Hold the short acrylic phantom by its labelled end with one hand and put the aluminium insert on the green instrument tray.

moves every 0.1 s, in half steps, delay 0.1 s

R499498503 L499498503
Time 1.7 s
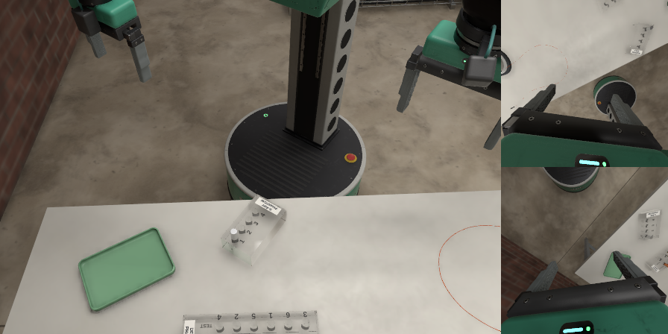C550 R442608397500600500579500439110e404566482 L564601348499600500421499562110e639569399

R503500501499502498500 L493502504
R508504494497506495460 L484506508498500501490
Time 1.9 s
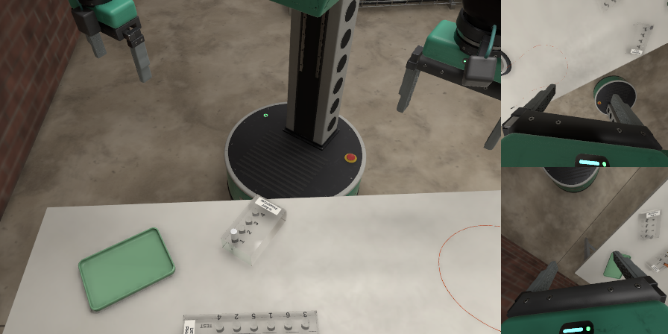C550 R442608397500600500579500439110e404566482 L564601348499600500421499562110e639569399

R516510485493514490460 L467516512497500502500
R522514476490522485460 L451526513495500503500
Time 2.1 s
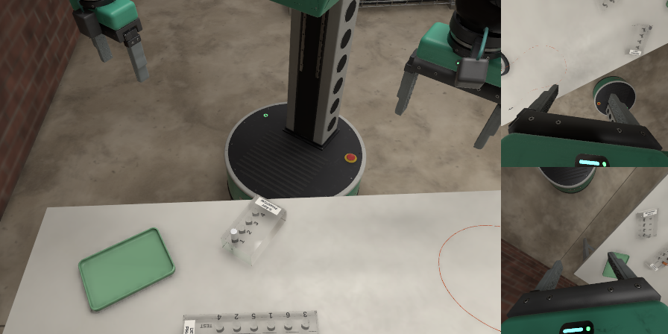C550 R443609396502600498577497436079e404567482 L562602349499600499421499561100e639569398

R527518468488526482470 L441534515495498503500
R530520466487528480500 L434538517493498504500e474500479
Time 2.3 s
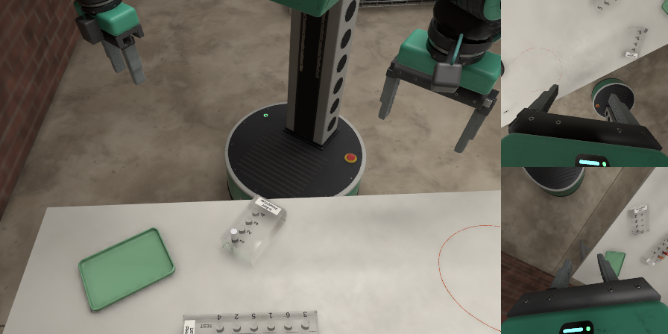C550 R446611392508599494571490430041e404569481 L556606350498600498421500561100e637568397

R532522465487530477500 L436542519493498504500e473504477
R532522465489530476500 L437544518493500504500
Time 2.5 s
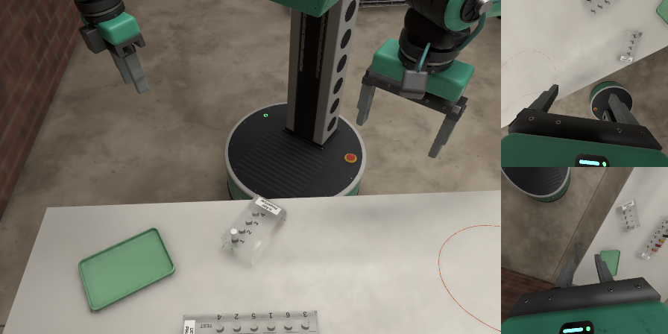C550 R449613388515598488562482423040e404572480 L549611352496600495420500561100e634567395

R532522465491528475500 L437542518493500504500
R533522466491528475500 L436544516493498504500
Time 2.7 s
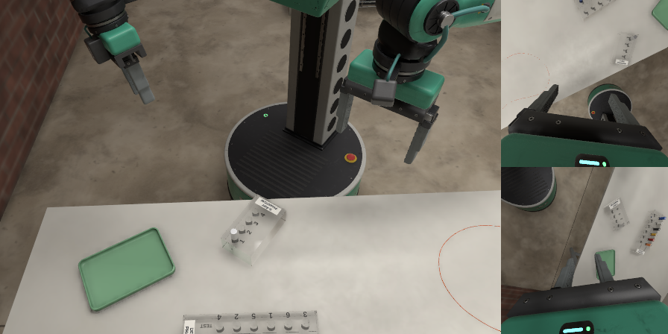C550 R453616384522596483551474418040e404576479 L542616353495600493420500561100e631567393

R531522467492528474500 L437546518494498506500
R530522466494526473500 L439548516494500506500
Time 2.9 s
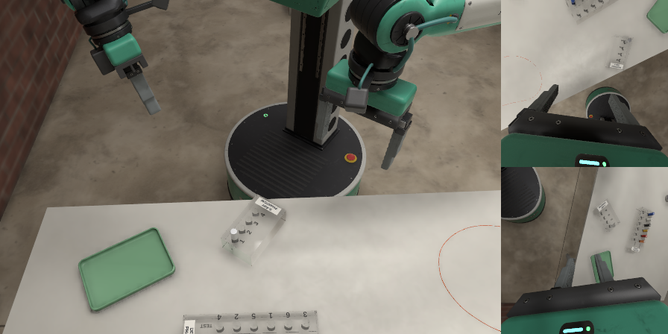C550 R456619380529593478539467414040e404580478 L535621355494599491420500560100e628566391

R530524466494526473500 L443550516493500504500
R529524468496526472500 L445552515493498504500e459510474
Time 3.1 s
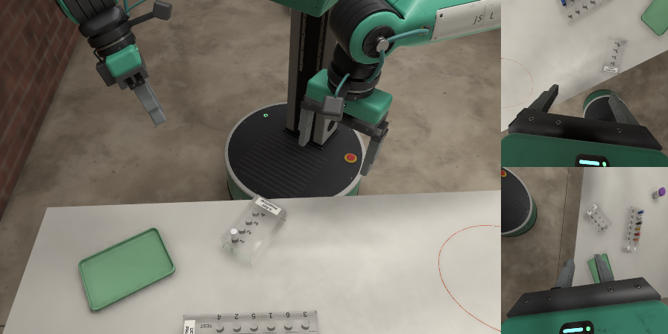C550 R459621376536589473527462411040e405584477 L529626356492599489420500560100e624566388

R528524470496526472500 L445552515494498506500
R529524468496524469500 L448554515494500506500
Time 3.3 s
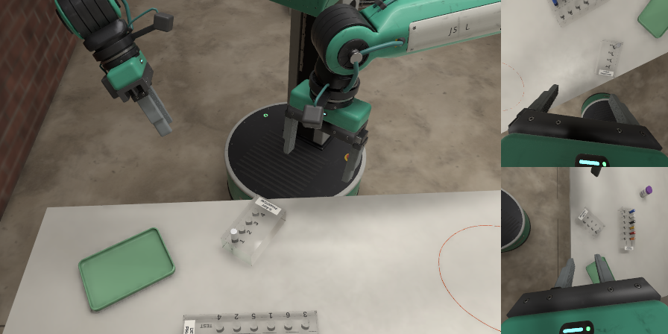C550 R463624372542585468514459410040e405588477 L523632358491599487419500559100e619566386

R529524468498524468500 L449556514493500504500
R528526470499524469500 L451560513493500504500
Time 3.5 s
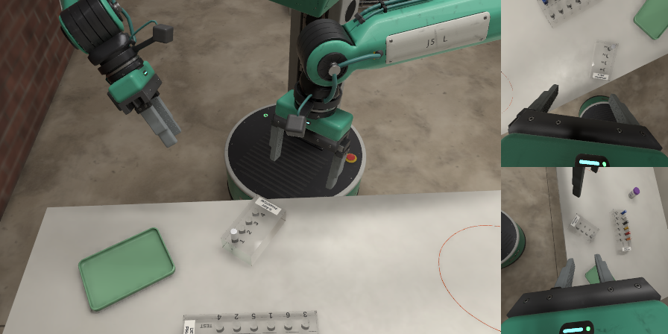C550 R466627368549579463501457410040e406593476 L517638359489598485419500559100e615567383

R528526470499522469500 L453560512493498504500
R526528471501520468500 L458560513493498504500e451510480
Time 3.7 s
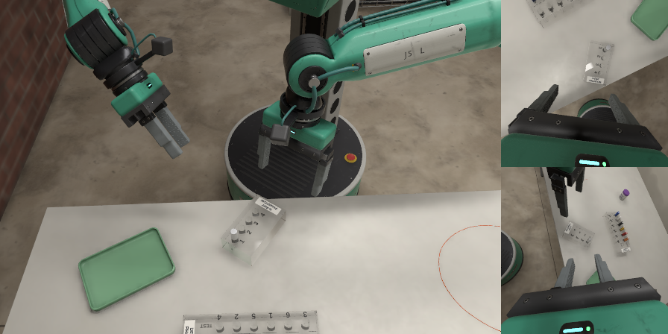C550 R469630365554573459488458410040e407598475 L512645360488598483419500559100e610568381

R524528472502520467500 L466552510494500506500e458510484
R526526473501520466500 L477538508496500505500
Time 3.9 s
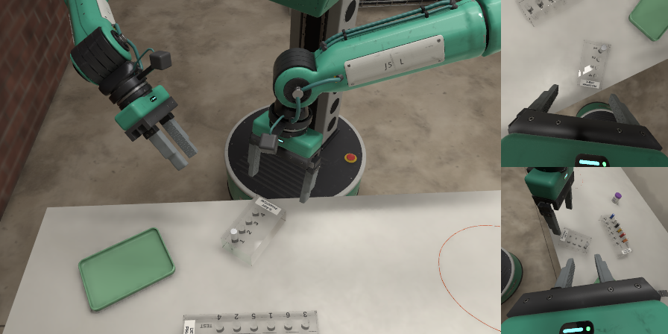C550 R471633361559567455476461411040e409604475 L508652361487597480419500558100e604569379

R526528473501518466500 L487522506
R524528475502518467500 L495508503498500501500
